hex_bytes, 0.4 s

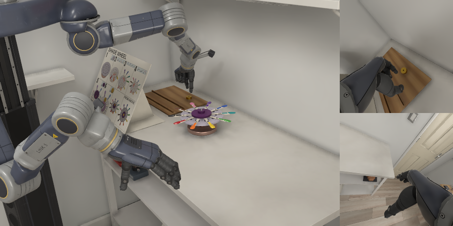R -81 487 725, 8 99 10, 100 -9 4, 96, tips 15 -12 123, 21 106 124, 4 106 125, -13 107 122, -28 104 102. L 45 613 1653, 3 100 0, 27 0 -96, 23, tips 15 -20 125, 15 -73 126, 6 -43 74, -10 -40 66, -22 -39 59. Base. Camera 1496, -3 41 91, 100 7 0

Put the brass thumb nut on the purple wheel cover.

8057FF7FE8008008000008008008008008008008008008008008008008008008008715DF9778037B7991C1C800800800800800800800800800800800800800800800800800800
